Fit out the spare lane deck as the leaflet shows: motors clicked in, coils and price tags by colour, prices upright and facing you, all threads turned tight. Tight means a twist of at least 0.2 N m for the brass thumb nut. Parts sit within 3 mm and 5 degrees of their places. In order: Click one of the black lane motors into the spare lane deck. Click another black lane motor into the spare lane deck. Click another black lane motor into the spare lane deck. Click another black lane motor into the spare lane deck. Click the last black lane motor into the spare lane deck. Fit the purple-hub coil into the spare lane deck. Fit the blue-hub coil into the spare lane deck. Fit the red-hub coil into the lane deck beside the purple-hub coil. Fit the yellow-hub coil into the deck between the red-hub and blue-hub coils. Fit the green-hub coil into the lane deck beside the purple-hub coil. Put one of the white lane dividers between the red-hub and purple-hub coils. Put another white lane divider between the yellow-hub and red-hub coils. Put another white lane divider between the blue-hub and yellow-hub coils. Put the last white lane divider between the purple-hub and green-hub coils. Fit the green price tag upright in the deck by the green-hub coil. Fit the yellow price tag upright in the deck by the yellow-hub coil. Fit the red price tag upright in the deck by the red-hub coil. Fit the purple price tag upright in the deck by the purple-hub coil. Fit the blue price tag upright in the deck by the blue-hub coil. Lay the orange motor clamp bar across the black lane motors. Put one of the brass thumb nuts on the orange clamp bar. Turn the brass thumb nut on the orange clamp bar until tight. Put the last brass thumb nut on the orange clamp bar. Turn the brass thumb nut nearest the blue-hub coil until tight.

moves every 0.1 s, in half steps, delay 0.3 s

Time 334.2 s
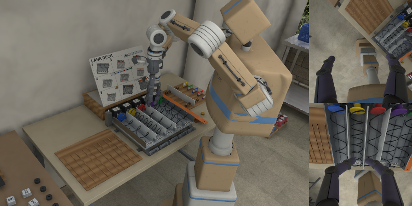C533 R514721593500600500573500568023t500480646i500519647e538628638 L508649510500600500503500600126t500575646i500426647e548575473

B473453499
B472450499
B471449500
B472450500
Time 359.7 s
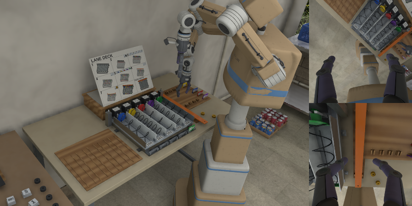C533 R567744671500600500573500568063t500460646i500539647e585640709 L540649564500600500504500600126t500575646i500426647e578575523

R528514625
R527512623
R528512625
R531512625500500500500
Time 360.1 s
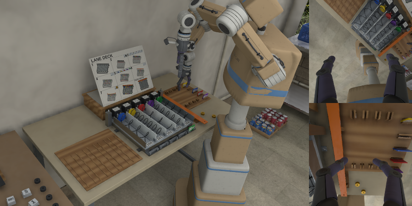C533 R571747694500600500573500568063t500460646i500539647e601637722 L540649564500600500504500600126t500575646i500426647e579575523

R532514620
R530516608
R522518584
R514526550
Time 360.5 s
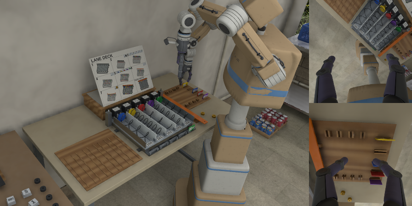C533 R577751720500600500573500568063t500460646i500539647e612637727 L540649564500600500504500600126t500575646i500426647e578575523

R507532522
R505522506
hold
hold
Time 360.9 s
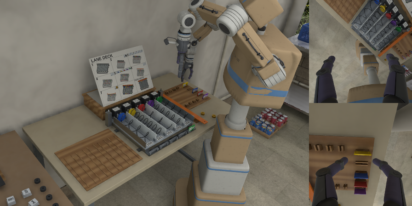C533 R581756736500600499573501568063t500460646i500539647e612640726 L540649564500600500504500600126t500575646i500426647e578576523

hold
hold
hold
R502496496
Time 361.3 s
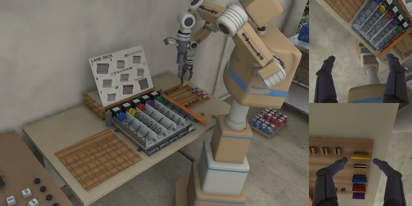C533 R581758736500600500573500568063t500460646i500539647e611641726 L540649564500600500504500600126t500575646i500426647e579575523

R501496494
hold
hold
hold
R504512499
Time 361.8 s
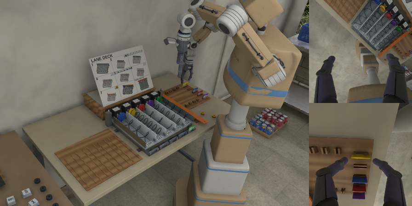C533 R581758736500600500573500568063t500460646i500539647e611641726 L540649564500600500504500600126t500575646i500426647e579575523

R504526499
R504528499
R502520499
hold
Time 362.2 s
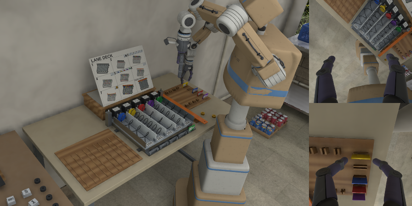C533 R581761736500600500573500568063t500460646i500539647e610643725 L540649564500600500504500600126t500575646i500426647e578575523

R503500498
R503496498
hold
Rt500505500i500495500
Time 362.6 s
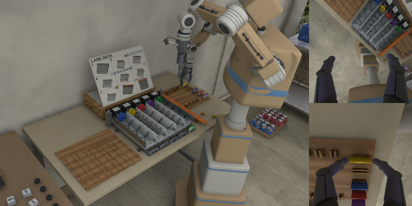C533 R581764736500600500573500568063t500460646i500539647e609646723 L540649564500600500504500600126t500575646i500426647e579575523

hold
R502498499t500505500i500495500
Rt500505500i500495500
R502498496t500501500i500495500
Rt500504499i500494499
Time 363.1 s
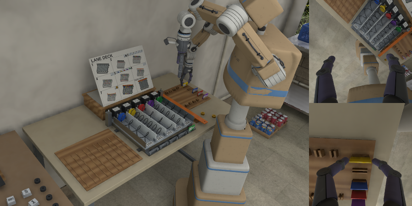C533 R581764736500600500573500568056t500464646i500536647e609646723 L540649564500600500504500600126t500575646i500426647e579575523

R503494498t500510498i500485497
R503478498t500517496i500476494
R503458498t500517496i500475493
R503432498t500518496i500474493
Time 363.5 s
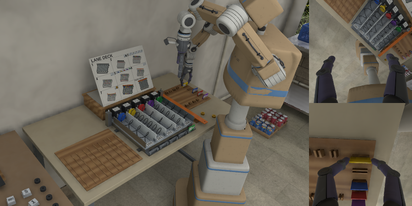C533 R581764736500600500573500568052t500465646i500534647e609646723 L540649564500600500504500600126t500575646i500426647e578575523

R503412498
R507392492
R509380485
R512376483
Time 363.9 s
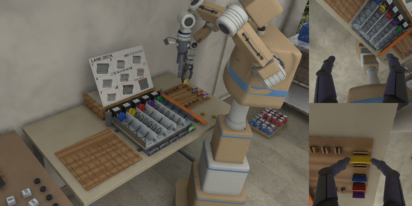C533 R581753736499600500573500568050t500467646i500533646e615637728 L540649564500600500504500600126t500575646i500426647e579575523

R512388483
R512412486
R510438490
R506466495
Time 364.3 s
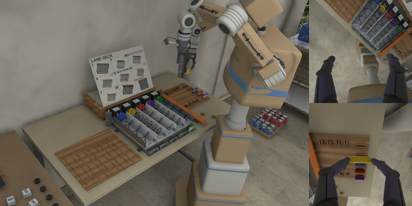C533 R583729734499600500573501568050t500467646i500533646e629629731 L540649564500600500504500600126t500575646i500426647e578576523

hold
hold
hold
hold
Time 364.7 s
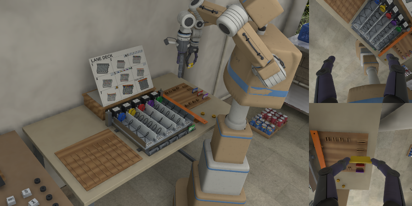C533 R584721733499600500573501568050t500467646i500533646e633628732 L540649564500600500504500600126t500575646i500426647e578576524

hold
R502496496 B501503498
B504511493
B509523486
B514534479
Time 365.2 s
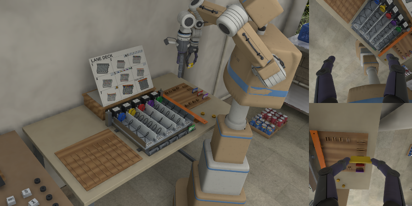C533 R584721733500600500573500568050t500467646i500533646e633628731 L540649564500600500504500600126t500575646i500426647e578576523

B518545472
B522553467
B525560463
B526562462
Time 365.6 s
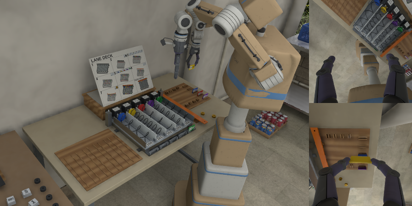C533 R586721723500600500577500564050t500467646i500533646e635628719 L533649557500600500509500600126t500575646i500426647e569576513

B526563461
B524559463
B522554466
B520548470
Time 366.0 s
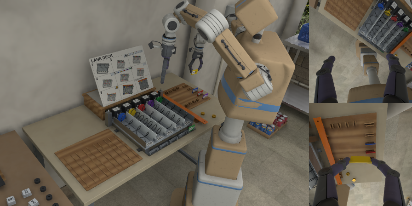C533 R589721703500600500583500555050t500467646i500533646e637628694 L518649544500600500520500598126t500575646i500426647e550576498

B516538477
B511526484
B505514491
hold
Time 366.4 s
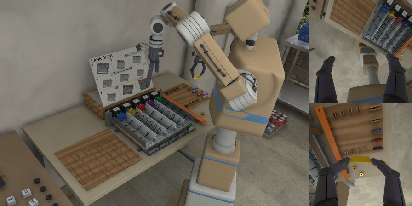C533 R590721687500600500588500548050t500467646i500533646e637628674 L505649535500600500528500596126t500575646i500426647e533576487

hold
hold
hold
hold
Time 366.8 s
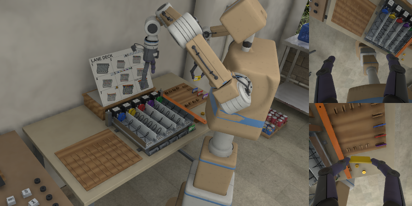C533 R591721685499600500589501546050t500467646i500533646e638628671 L504649534500600500530500595126t500575646i500426647e530575485

hold
R502496496
hold
hold
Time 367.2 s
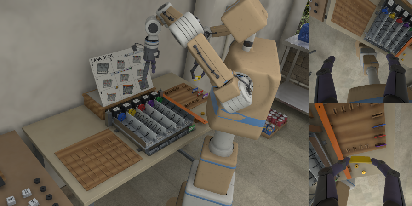C533 R590721685500600500589500546050t500467646i500533646e637628671 L503649534500600500530500595126t500575646i500426647e530576484

hold
R486498475500498500500
R471502452500496503500
R450506422498494504500
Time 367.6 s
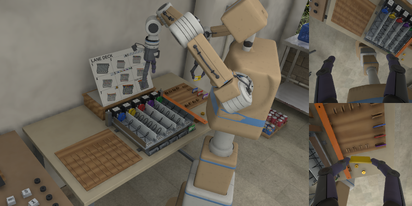C533 R591721685500600500589500546050t500467646i500533646e637628671 L503649534500600499530500595126t500575646i500426647e530576485

R438508406498494504500
R432508396496494505500
R431508391496494505500
R434510389496494505500
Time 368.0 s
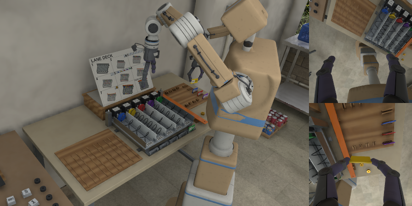C533 R581723671498600499587502549050t500467646i500533646e630628672 L503649534500600500530500595126t500575646i500426647e530576484

R434510389496492505500e400506491
R436510388496492505500
R437508389496494505500
R439510385495494506500
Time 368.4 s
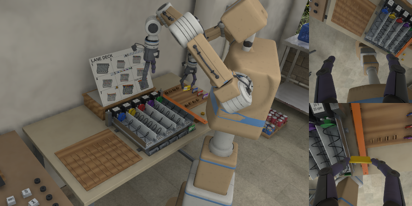C533 R567726649495600497584506553050t500467646i500533646e612630672 L503649534500600500530500595126t500575646i500426647e530575485

R442510386495492506500
R448510381496492505500e397518448
R454510379496492505500
R461510378496492505500
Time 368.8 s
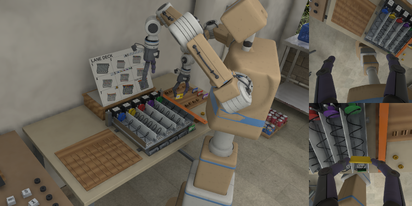C533 R554728627491599494581510557050t500467646i500533646e591633666 L503649534500600500530500595126t500575646i500426647e530575485

R468512373496492505500
R472510372496494505500
R472510375495494506500
R474512378495492506500
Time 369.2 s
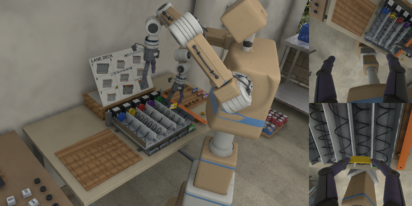C533 R544732598488599491577514562050t500467646i500533646e571638651 L503649534500600500530500595126t500575646i500426647e530575485

R475516383496492505500e449522405
R478534393497494502500
R482554408497496502500
R489574430498496504500
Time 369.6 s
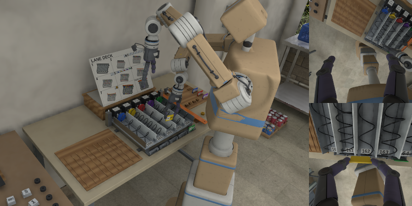C533 R538735573486598488573519565050t500467646i500533646e559644632 L503649534500600500530500595126t500575646i500426647e530575485

R492582453498496504500
R497574480
R502558496
R502532503
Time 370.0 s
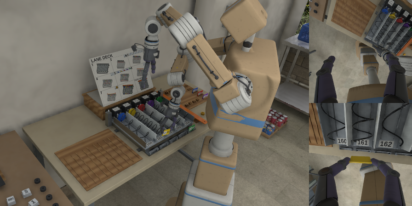C533 R535749561485598487572520567050t500467646i500533646e556654617 L503649533500600500530500595126t500575646i500426647e530575485

hold
hold
hold
hold
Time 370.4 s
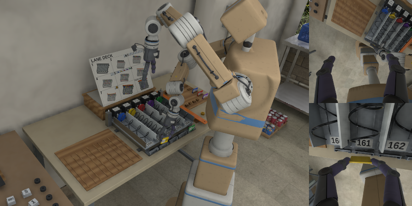C533 R535757560485598486571521567050t500467646i500533646e558659614 L503649534500600500530500595126t500575646i500426647e530575485

R503498500
R504498502
hold
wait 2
R500508500501500502500
